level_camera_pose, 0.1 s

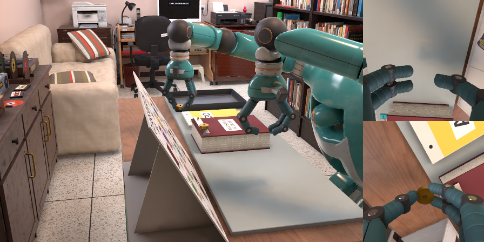R -6 375 1187, 0 100 1, 95 0 -30, 15, tips 0 -16 144, 12 15 145, -12 17 145. L 198 341 850, 1 100 0, -98 1 -18, 27, tips 0 23 129, 12 -21 130, -12 -21 130. Base. Camera 488, 0 34 94, 100 0 0
R498594547500600501595500470015t500500500i500500500m500500500 L549585462501600500402501482027t500500500i500500500m500500500 B500500500

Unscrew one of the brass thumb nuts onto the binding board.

R494597550500600501573500432000t500529484i500477489m500473487 L549585462501600500402501482028i500499500m500499500
